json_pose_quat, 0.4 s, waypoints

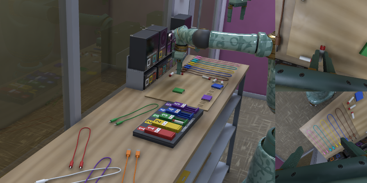R 480 -185 1109, 0 0 -100, 19 98 0, 110. L 599 181 855, 0 0 -100, -35 94 0, 13. Base. Camera -379 1810 1555, 56 -73 -40, -78 -62 4
{"right": {"position": [0.480, -0.185, 1.109], "rotation": [0.002, -0.094, -0.996, -0.002], "gripper": 0.110}, "left": {"position": [0.599, 0.181, 0.855], "rotation": [0.001, 0.180, -0.984, 0.000], "gripper": 0.013}, "base": [0.000, 0.000, 0.000]}

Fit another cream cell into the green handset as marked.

{"left": {"position": [0.514, 0.309, 0.865], "rotation": [0.003, 0.153, -0.988, 0.000], "gripper": 0.009}}
